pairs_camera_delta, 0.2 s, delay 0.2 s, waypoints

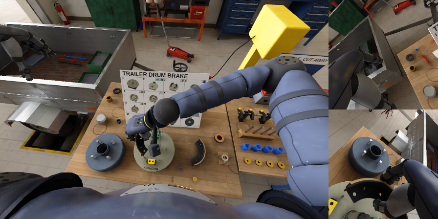R -99 116 494, 0 56 83, -99 -10 7, 27, tips 15 25 124, 23 66 126, 6 67 125, -10 43 56, -22 42 51. L -395 -145 391, 0 56 83, -7 83 -56, 96, tips 15 12 123, 21 -106 124, 4 -106 125, -13 -107 122, -28 -104 102. Base. Head 4 56. Camera 1498, 0 -56 -83

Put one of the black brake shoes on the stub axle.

R: position x=-12 y=+26 z=+38 rotation rx=+0.4 ry=-0.2 rz=-0.5 grip=-15 thumb thumb_x=+2 thumb_y=+19 thumb_z=-5 index index_x=-1 index_y=-12 index_z=-3 middle middle_x=+0 middle_y=-10 middle_z=-4 ring ring_x=+0 ring_y=+0 ring_z=+0 little little_x=+0 little_y=+0 little_z=+0 | L: position x=+0 y=-1 z=+0 rotation rx=+0.1 ry=+0.0 rz=+0.0 | base forward=-1 left=+0 turn_left=+0.1 | head pan=+0.2 tilt=+0.0
